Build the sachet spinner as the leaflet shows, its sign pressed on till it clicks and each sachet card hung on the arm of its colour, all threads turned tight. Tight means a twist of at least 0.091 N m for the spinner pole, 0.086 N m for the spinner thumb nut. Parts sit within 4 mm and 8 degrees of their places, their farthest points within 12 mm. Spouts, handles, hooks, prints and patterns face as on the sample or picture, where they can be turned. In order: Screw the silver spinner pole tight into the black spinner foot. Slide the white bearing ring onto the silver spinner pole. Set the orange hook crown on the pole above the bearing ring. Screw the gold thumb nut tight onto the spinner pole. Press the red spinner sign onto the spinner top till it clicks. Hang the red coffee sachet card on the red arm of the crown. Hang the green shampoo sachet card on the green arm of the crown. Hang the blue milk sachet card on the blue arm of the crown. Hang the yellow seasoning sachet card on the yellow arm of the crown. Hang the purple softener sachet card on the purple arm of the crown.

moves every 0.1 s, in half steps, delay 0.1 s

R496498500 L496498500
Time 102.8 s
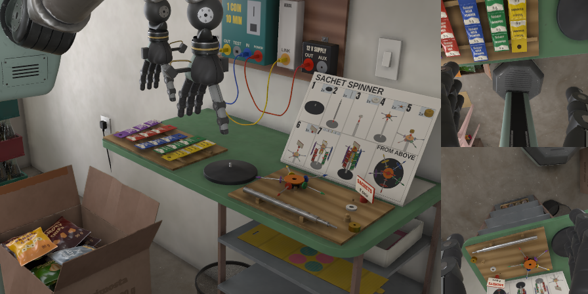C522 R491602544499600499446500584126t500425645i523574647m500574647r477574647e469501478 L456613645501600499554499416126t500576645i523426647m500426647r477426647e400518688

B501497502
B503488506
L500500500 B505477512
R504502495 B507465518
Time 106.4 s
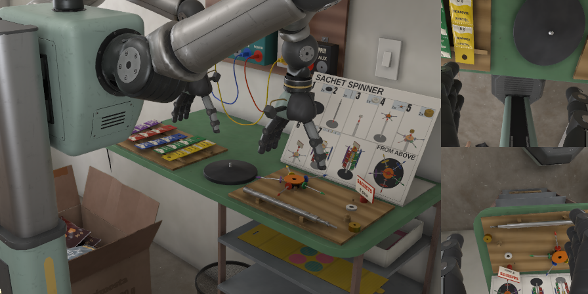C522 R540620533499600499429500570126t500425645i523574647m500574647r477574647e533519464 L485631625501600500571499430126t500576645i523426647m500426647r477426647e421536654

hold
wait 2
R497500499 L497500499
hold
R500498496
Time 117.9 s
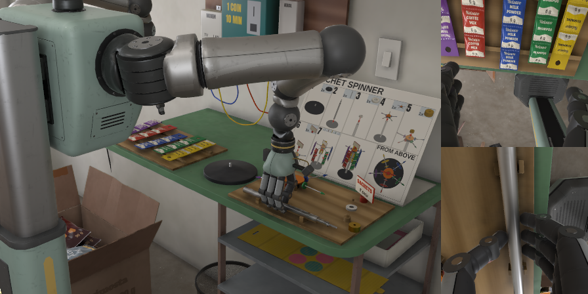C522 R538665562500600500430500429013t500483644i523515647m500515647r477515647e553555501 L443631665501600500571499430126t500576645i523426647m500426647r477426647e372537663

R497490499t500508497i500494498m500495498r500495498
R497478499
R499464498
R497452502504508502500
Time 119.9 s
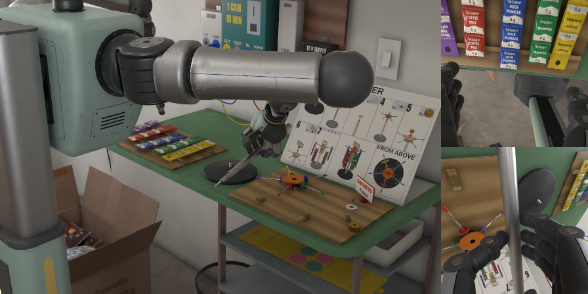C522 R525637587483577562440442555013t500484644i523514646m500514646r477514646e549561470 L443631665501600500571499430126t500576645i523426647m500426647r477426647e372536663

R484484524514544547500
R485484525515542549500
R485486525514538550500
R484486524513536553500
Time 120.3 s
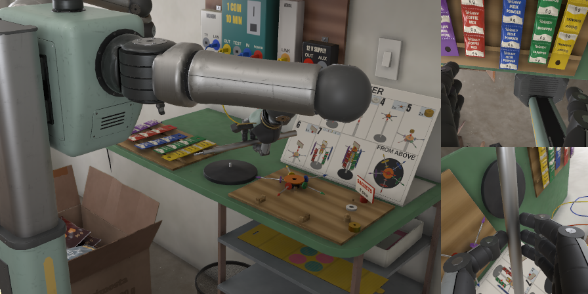C522 R522634593479563575485422561013t500484644i523514646m500514646r477514646e548566467 L443631665501600500571499430126t500576645i523426647m500426647r477426647e372536663

R485484525513534553500e499516498
R483484526512532556500e501514506
R483484526511528557500
R483486526511526557500
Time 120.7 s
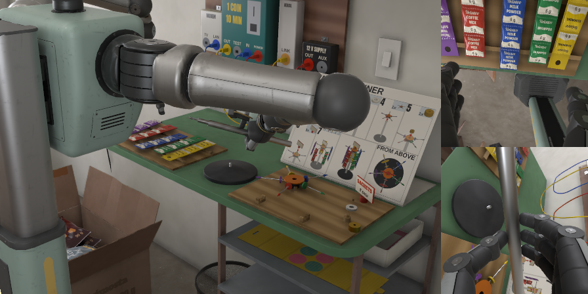C522 R519630599476546585533421552013t500483644i523514646m500514646r477514646e548570467 L443631665501600500571499430126t500576645i523426647m500426647r477426647e372536663

R483484529512524558500
R481484530511522561500
R481484530509520562500
R480482533509516562500
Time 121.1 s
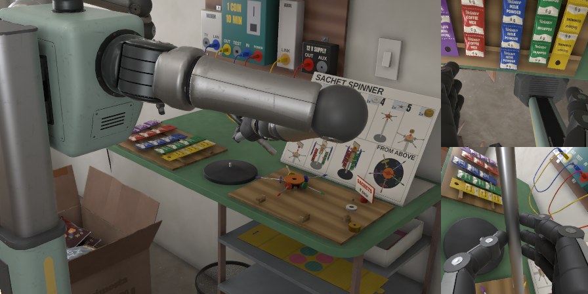C522 R515627606474528592573443538013t500483644i523514646m500514646r477514646e548576471 L443631665501600500571499430126t500576645i523426647m500426647r477426647e372536663

R479482536509512562500
R477482539509510562500e503538545
R475482543509508562500e502542550
R476490542510506555500e501542548
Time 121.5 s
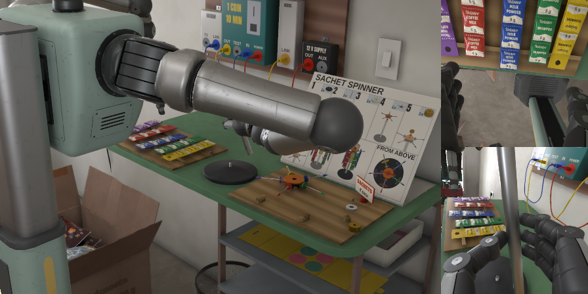C522 R511623616473509596594482528013t500484644i523514646m500514646r477514646e549585479 L443631665501600500571499430126t500576645i523426647m500426647r477426647e372536663

R478504534508502540500e496542544
R485514521504500523500
R493514509502500511500 L499498498
R499510498
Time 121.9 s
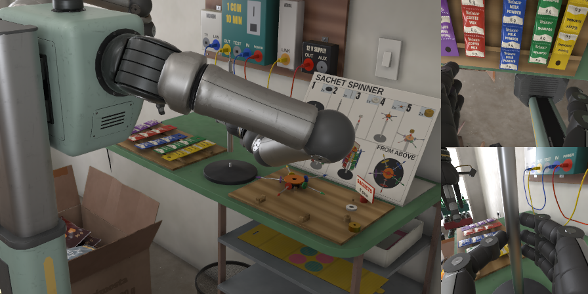C522 R508625621473500596596501527013t500484644i523514646m500514646r477514646e548592486 L443631665501600500571499430126t500576645i523426647m500426647r477426647e372536663

hold
hold
hold
R502508499
R503518498
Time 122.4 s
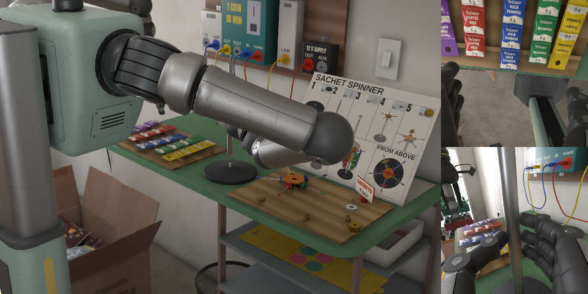C522 R508625621473500596596501527013t500484644i523514646m500514646r477514646e548592486 L443631665501600500571499430126t500576645i523426647m500426647r477426647e372536663

R502522496
R502520496
R499516498
R498510501
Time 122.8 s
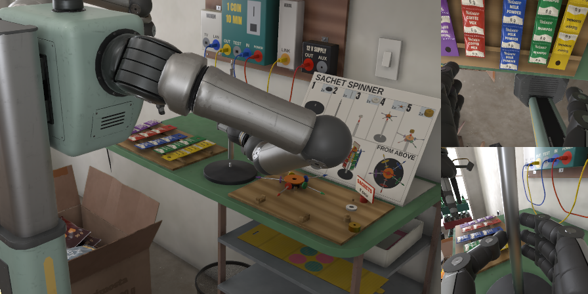C522 R509630621473500596596501527013t500484644i523514646m500514646r477514646e547595487 L443631665501600500571499430126t500576645i523426647m500426647r477426647e372536663

R497506502
R498504501
R498504501
R498504501
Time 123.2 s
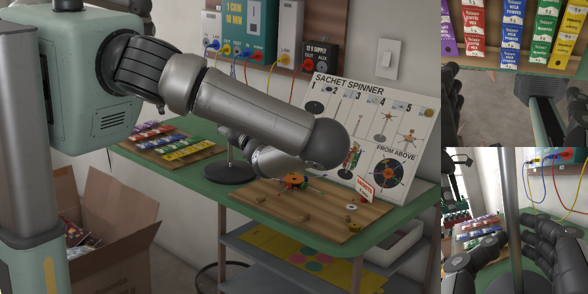C522 R509632621473500596596501527013t500484644i523514646m500514646r477514646e547596488 L443631665501600500571499430126t500576645i523426647m500426647r477426647e372536663

R498506501
R499506498
R498504497
R498504497
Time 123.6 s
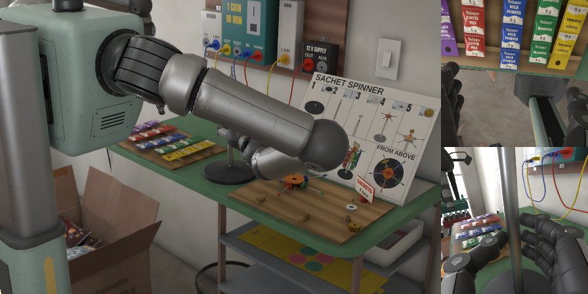C522 R509634622473500596596501527013t500484644i523514646m500514646r477514646e546597488 L443631665501600500571499430126t500576645i523426647m500426647r477426647e372536663

hold
hold
hold
Rt500506498i500499500m500499500r500501501
Rt500491504i500522505m500513504r500517506
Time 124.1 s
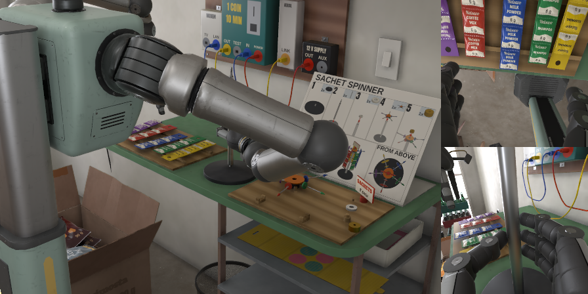C522 R509635621473500596596501527013t500484644i523514646m500514646r477514646e546597488 L443631665501600500571499430126t500576645i523426647m500426647r477426647e372536663

Rt500466507i500551503m500530505r500555502
Rt500449503i500574489m500545502r500578487
Rt500452498i500565480m500544498r500562483
Rt500467494i500538483m500533495r500534484
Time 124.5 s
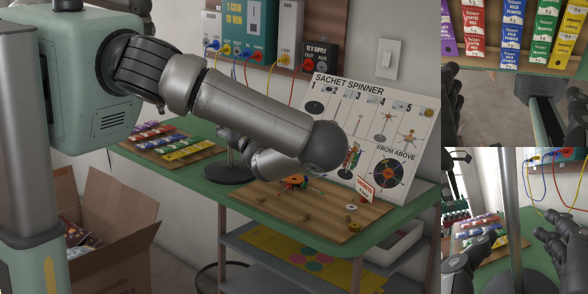C522 R509634622473500596596501527080t500451651i523572647m500548652r477575647e546597488 L443631665501600500571499430126t500576645i523426647m500426647r477426647e372536663

Rt500481495i500517489m500519496r500514491
Rt500493497i500509494r500511492
Rt500495498i500507495m500503499
R499496498496500498500t500500499m500497500r500505496 L501500495500498500500t500496500i500504500m500504500r500504500
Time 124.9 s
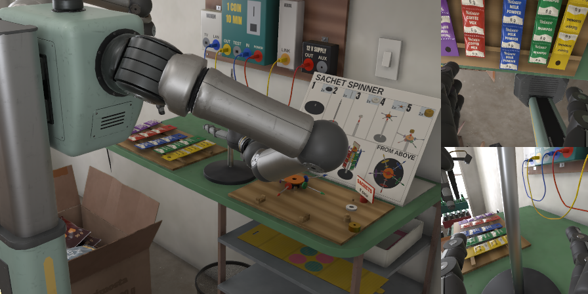C522 R509634622473500596596501527126t500428646i523600632m500574647r477599633e546597488 L443631665501600500571499430126t500576645i523426647m500426647r477426647e372536663

R499490498492496495500t500504499m500493500 L507502489499492498500t500493500i500507500m500507500r500507500
R500480500484492493500t500508499m500490499 L521504476499480494500t500490500i500510500m500510500r500510500
R500468500473486490500t500510499m500490499e523432500 L536510462498462489500t500490500i500510500m500510500r500510500
R500460500466482486500t500509499m500490499e525418506 L547514453495446487500t500491500i500510500m500510500r500510500
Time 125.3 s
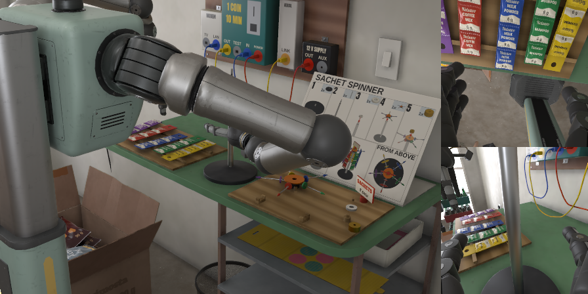C522 R508632622469510595595500531114t500433645i523601631m500565647r477601630e549588488 L446632662504600499579497438115t500567645i523435647m500435647r477435647e374537664

R498458501463482480500t500508500m500490500e522416513 L549514450492434484500t500492500i500504500m500504500r500504500
R500458500462482479500t500507500m500490500e517416525 L547514451489428481500t500494500i500504500m500504500r500504500
R497460499459480478500t500506500m500489500e514414538 L544514453486428480500t500501500i500501500m500501500r500501500
R497462502461480477500t500507500m500489500e510416555 L541514456481428481500t500492502i500508501m500508501r500508501
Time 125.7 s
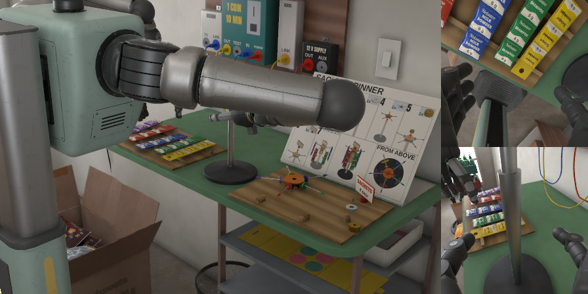C522 R508624622460539583590497544093t500442645i523601631m500553647r477601631e553570492 L457635652517599497597483484099t500559646i523442647m500442647r477442647e376542665

R499466503462480476500t500507500m500488500 L538514458480428482500t500502499i500502500m500502500r500502500
R498468501461480474500t500508500m500488500 L538512458478428483500t500498499
R498470501463480473500t500508500m500488500 L538512458475430485500t500493500i500503500m500503500r500503500
R497472502466478474500t500509500m500488500 L538512458472432484500t500481500i500510500m500510500r500510500e508528505
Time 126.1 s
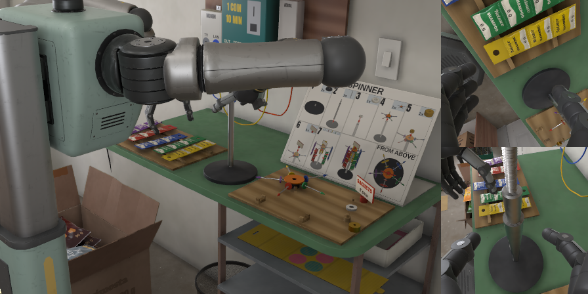C522 R508617622459568561581496558072t500449645i523601631m500539647r477601631e553553506 L467638643532595495588473539095t500558646i523445647m500445647r477445647e377549666

R497474502465478472500t500509500m500488500 L538512458469432484500t500501500i500499500m500499500r500499500e505526504
R497474502466482471500t500509500m500494500 L539514460467434485500t500505499e508530505
R494474501467482468500t500509500m500495500 L542518461466434486500e515538505
R494478501468482466500t500510500m500496500e436418595 L547524462461436486500e522542505
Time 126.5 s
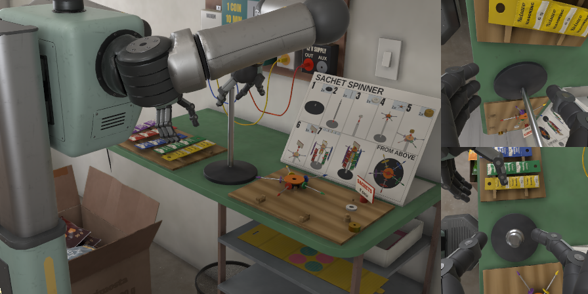C522 R508612622468588536571497571051t500459645i523601631m500528647r477601631e544536525 L476641634546589492553480582090t500554646i523446647m500446647r477446647e379555667

R496480500468484466500t500511500e424424595 L552530462458438485500
R497482502470486466500t500512500e420438588 L553534468462444488500
R496486500472486468500t500507498i500501499m500488497r500501499e415452584 L552536474467454492500
R496488500477490474500t500502499i500502498m500499500e425464569 L547536481477468493500
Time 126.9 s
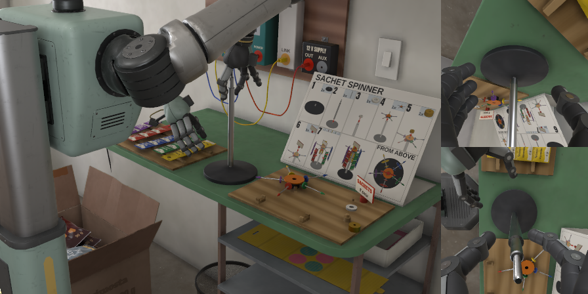C522 R508609623489599511561498579036t500470645i523601631m500524647r477601631e528521544 L488648627557581490511504599094t500557645i523445647m500445647r477445647e386565668

R497490499485492483500t500502500m500502501r500502498 L543536486488484496500
R498494497492496491500t500502500 L539532488496494498500
L539532488
R501498495499500498500t500502500m500501500 L533532489
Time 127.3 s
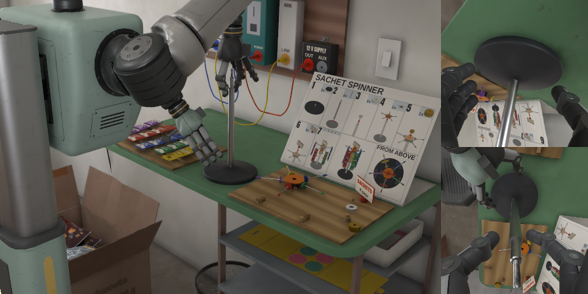C522 R508607623500600500557500582033t500473645i523601631m500523647r477601631e520518550 L497656625561579490499513599094t500557645i523445647m500445647r477445647e394572667

L524528493
L514522496
L508516498
L503512498
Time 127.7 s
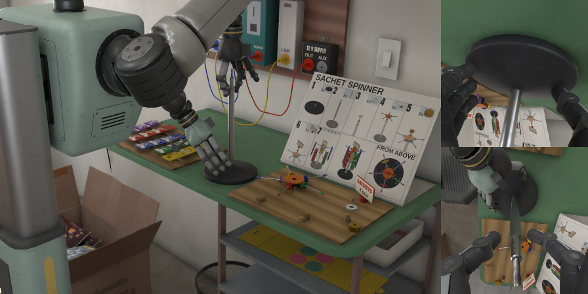C522 R508607622500600500557500582032t500474645i523601631m500524647r477601631e520518550 L502662624561579491499512599095t500557645i523445647m500445647r477445647e398575666

L503514498
L503514498
hold
hold
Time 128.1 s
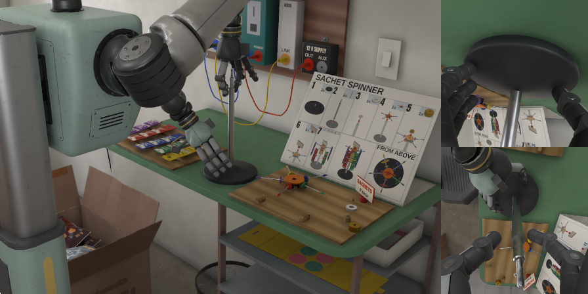C522 R507607622500600500557500582032t500474645i523601631m500524647r477601631e520518550 L502662624561579493498511599095t500557645i523445647m500445647r477445647e399576665

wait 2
Li500500499
R503500498
R506502499
L503512498
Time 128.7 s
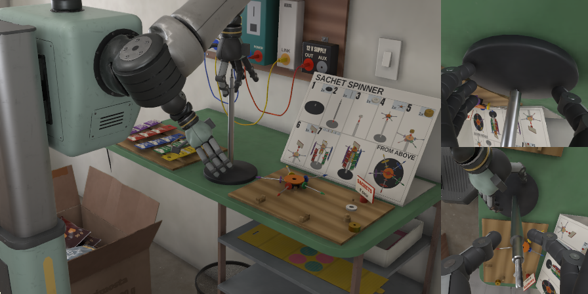C522 R508607622500600500557500582032t500474645i523601631m500524647r477601631e520518550 L503662624561579493498510599094t500557644i523445646m500445647r477445647e399576665

hold
Lt500501501
hold
R502500499500488500500
R502500499500466500500
R502502499500440500500
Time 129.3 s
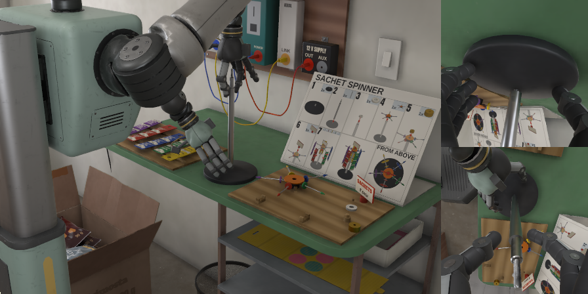C522 R508607622500600500551500586032t500474645i523601631m500524647r477601631e519518550 L503662624561579493498510599095t500557645i523445646m500445647r477445647e399576665

R503502501500414500500e484482500
R503502501500396500500
R503502498500392500500
R503502498500392500500e477478500
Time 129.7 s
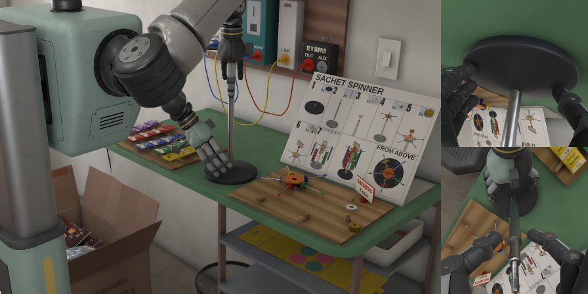C522 R508608623500600500486500599032t500474645i523601631m500524647r477601631e516514550 L503662624561579493498510599095t500557645i523445646m500445647r477445647e399576665

R503500498499392498500
R501500497499392498500 Lt500500501
R501500497500392500500
R501500497500404500500
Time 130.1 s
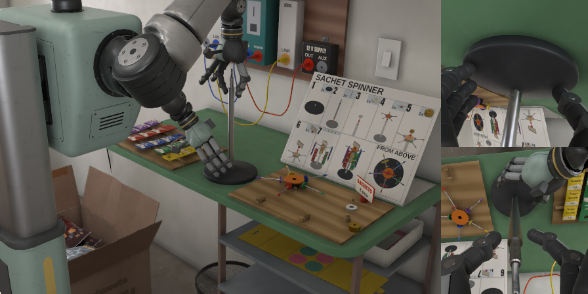C522 R508608623500600500418500557032t500474645i523601631m500524647r477601631e511508549 L502662624561579493498510599095t500557645i523445646m500445647r477445647e399576665

R503500498500426500500e490494503
R503500498500454500500
R502500499500480500500
hold
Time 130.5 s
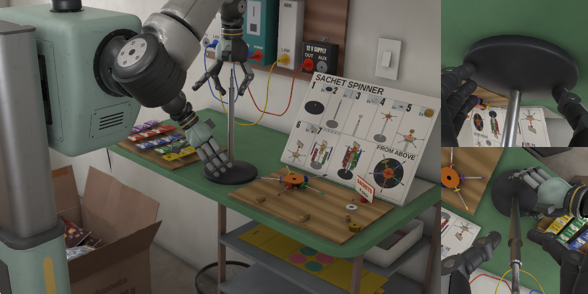C522 R508608623500600500401500512032t500474645i523601631m500524647r477601631e510507549 L502662624561579493498510599095t500557645i523445646m500445647r477445647e399576665

hold
hold
R501500497500478500500e507508503
R501498497500452500500
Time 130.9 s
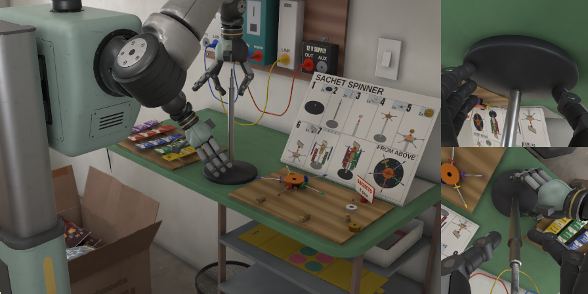C522 R508608623500600500400500505032t500474645i523601631m500524647r477601631e510508549 L502662624561579493498510599095t500557645i523445646m500445647r477445647e399576665

R502498499500426500500e497500502
R502496499499404498500e495498503 Lt500501501
R501498497497394499500e497500502
R501498497498392501500e499502503
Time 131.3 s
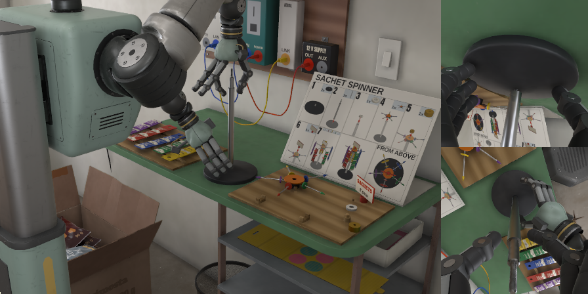C522 R508608623500600500419500441032t500474645i523601631m500524647r477601631e509507549 L502662624561579493498510599095t500557645i523445646m500445647r477445647e399576665

R502500499500392500500e503502501
R503500498500390500500e500500500
R503500498500392500500e498500501
R502498499500396500500e501504502
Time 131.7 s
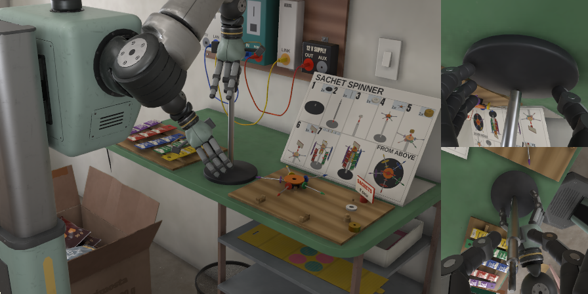C522 R508608623500600500488500401032t500474645i523601631m500524647r477601631e509507549 L503662624561579493498510599095t500558645i523445646m500445647r477445647e399576665

R502498499499416498500
R502500499500440500500e499502503
R501500497500468500500
hold
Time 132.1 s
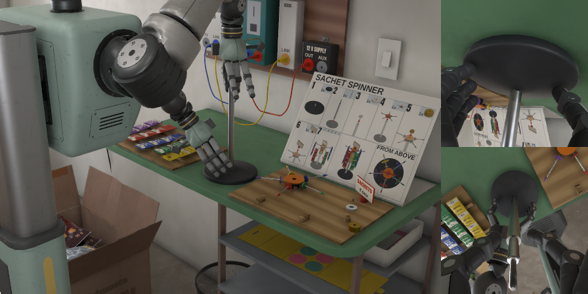C522 R508608623500600500535500406032t500474645i523601631m500524647r477601631e509507549 L503662624561579493498510599095t500557645i523445646m500445647r477445647e399576665

hold
hold
R502500499500496500500t500503500i500502498m500496500r500502498 Lt500499500
R502500499500488500500m500495499
R502500499500472500500t500511497i500499500m500482494r500499500e501502502
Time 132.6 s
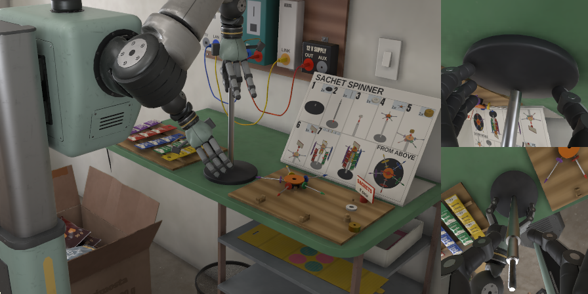C522 R508608623500600500537500407029t500475645i523600631m500522647r477600631e509507549 L503662624561579493498510599095t500557645i523445646m500445647r477445647e399576665

R502500499500452500500t500502500i500502498m500499500r500502498e505504501
R503500498500430500500t500504499m500495499e504504502
R502498499500414500500t500498501m500507502e498500501
R502500499500406500500m500504501e499502503
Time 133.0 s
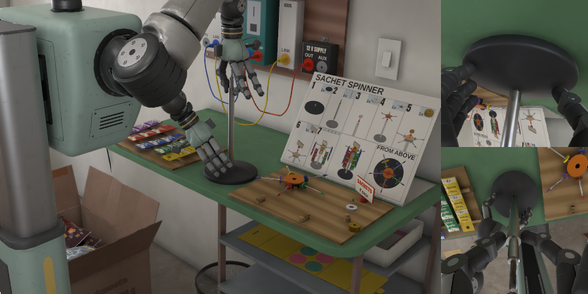C522 R508608623500600500573500431017t500480644i523599633m500515645r477599633e509507549 L503662624561579493498510599095t500557645i523445646m500445647r477445647e399576665

R502500499500404500500t500498501i500504496r500504496e502504503
R502500499500404500500e498502504
R502500499500404500500
R502500499499404498500
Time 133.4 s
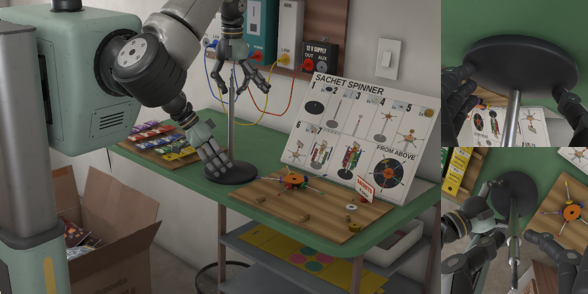C522 R508608623500600500600500497023t500479645i523599632m500519646r477599632e508506549 L503662624561579493498510599095t500557645i523445646m500445647r477445647e399576665

R502498499499408498500
R501498497500424500500 Lt500500501
R502500499500446500500
R503500498500472500500
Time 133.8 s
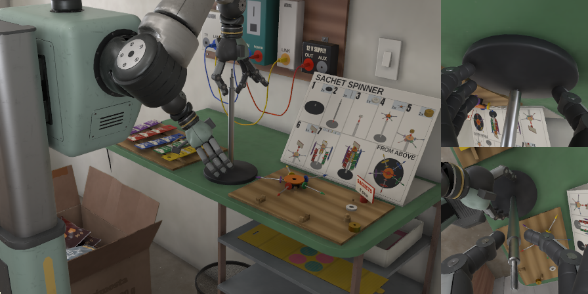C522 R508608623500600500583500556023t500479645i523599633m500519646r477599632e503503549 L503662624561579493498510599095t500557645i523445646m500445647r477445647e399576665

hold
hold
R502500499500500500500
hold
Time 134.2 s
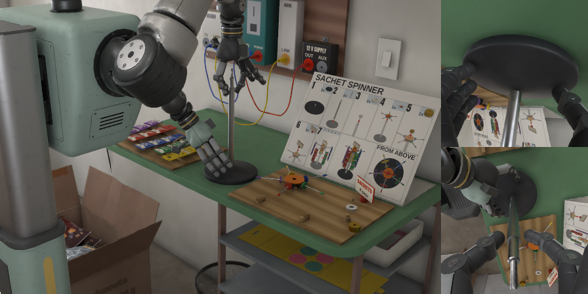C522 R508608623500600500578500563023t500479645i523599633m500519646r477599632e503503549 L503662624561579493498510599095t500557645i523445646m500445647r477445647e399576665

Rt500501500m500499500r500504497
R501500497500506500500t500504500m500496500
R501500497501510502500
R501500497501512502500t500501500i500504497m500499500
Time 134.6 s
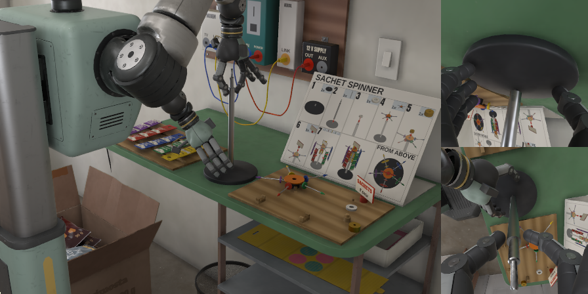C522 R508608623500600500580500560018t500481645i523599633m500517646r477602630e503503549 L503662624561579493498510599095t500557645i523445646m500445647r477445647e399576665

R503500498500518500500t500506498i500502498m500492497r500499501
R502500499500536500500t500502500i500503497m500498500r500500499
R502500499500558500500t500505499i500501499m500493498r500499501
R503500498501584502500t500509497i500495504m500486495r500496503
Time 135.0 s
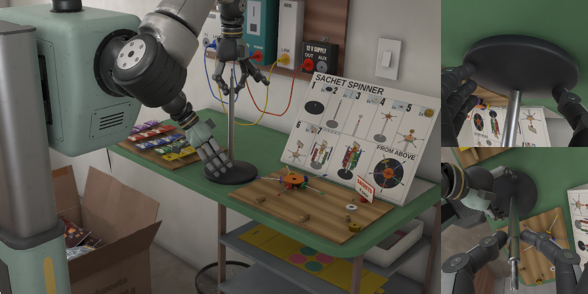C522 R508608623500600500594500535014t500483645i523601630m500515646r477601631e505504549 L503662624561579493498510599095t500557645i523445646m500445647r477445647e399576665

R501500497501604502500t500513495i500494505m500480491r500495504
R501500497500612500500t500511495i500494505m500483492r500493506
R501500497500612500500t500511496i500494505m500485494r500494505
R501500497501612502500t500509497i500493505m500487495r500493505
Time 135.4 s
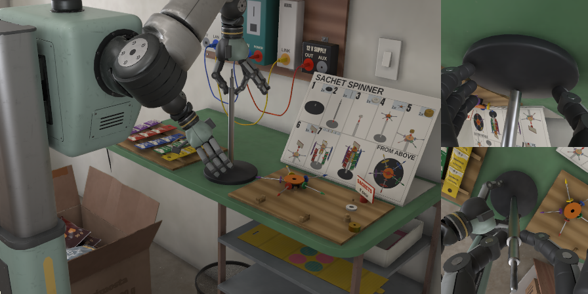C522 R508608623500600500590500456011t500484644i523595635m500513645r477594636e512509549 L503662624561579493498510599095t500557645i523445646m500445647r477445647e399576665

R501500497501614502500t500508497m500488495r500494504
R501500497500612500500i500495503m500489496
R501500497500612500500t500507497i500495503m500490496r500496503
R499500498500614500500t500507498i500494503m500491497r500496503
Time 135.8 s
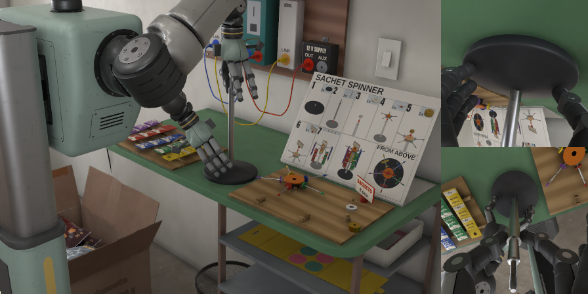C522 R508608623500600500525500403012t500484644i523588640m500513646r477589640e518515550 L503662624561579493498510599095t500557645i523445646m500445647r477445647e399576665

R501500497500612500500t500506498i500494503r500497502e515522505
R501500497501614502500i500495503r500501499e504508502
R499500498501612502500i500495502m500492497e497498502 Lt500500499
R499500498500612500500t500506498e498502504 Lt500500499
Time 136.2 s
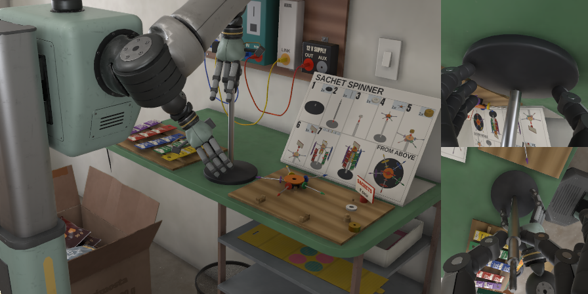C522 R508608623500600500443500418012t500483645i523582644m500513646r477584643e519518550 L503662624561579493498510600095t500557645i523445646m500445647r477445647e399576665

R499500498500612500500i500498501m500493497e498502504 Lt500501500
R500500500500614500500t500505498m500493498r500505497e501504502 Lt500500501
R502500499501614502500r500506496e499502503
R502500499501614502500e497498502
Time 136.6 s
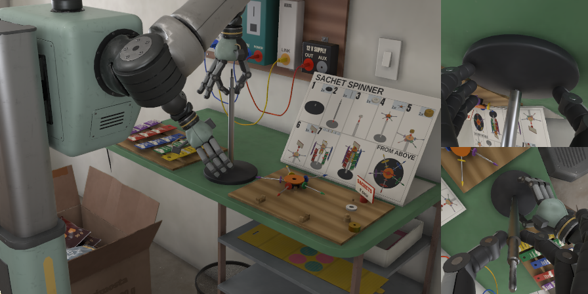C522 R508608623500600500401500489013t500483645i523580645m500513646r477586642e519518550 L503662624561579493498510599095t500558644i523445646m500445647r477445647e399576665

R502500499500614500500i500501499e499504503
R502500499500612500500m500494498e499504503 Lt500499501
R502500499502612499500i500502499r500504497e501504502
R502500499502612499500i500503499m500495498r500505497e501502502
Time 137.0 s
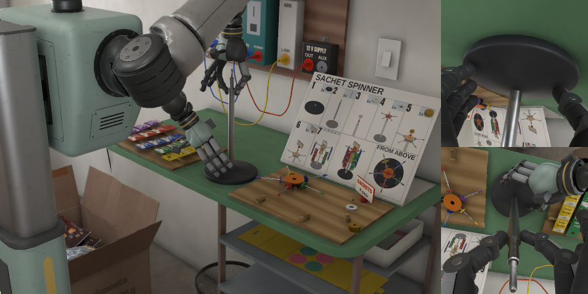C522 R508608623500600500427500568013t500483645i523581644m500514646r477587642e519518551 L503662624561579493498510599095t500557644i523445646m500445647r477445647e399576665

R502500499501612502500t500504499i500503498e499502503
R501500497501614502500i500502499r500505496e499502503 Lt500499502
R501500497501614502500e498500501
R502502499501614502500t500505498m500494498
